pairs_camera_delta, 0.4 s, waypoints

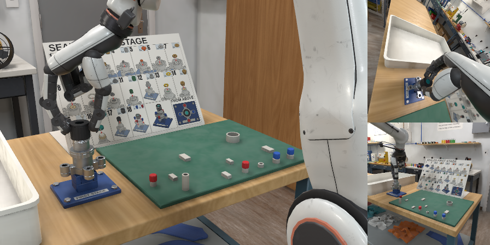R -205 1 790, 1 95 31, -100 1 3, 32, tips 21 40 176, 34 92 178, 9 93 177, -14 61 80, -31 59 73. Base. Camera 406, 0 -95 -32

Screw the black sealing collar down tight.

position x=+0 y=+0 z=+0 rotation rx=+1.3 ry=+25.4 rz=+9.1 grip=-15 thumb thumb_x=+1 thumb_y=+12 thumb_z=-3 index index_x=-1 index_y=-5 index_z=-1 middle middle_x=+0 middle_y=-4 middle_z=-1 ring ring_x=+0 ring_y=+0 ring_z=+0 little little_x=+1 little_y=+0 little_z=+0 | base forward=+0 left=+0 turn_left=+0.0
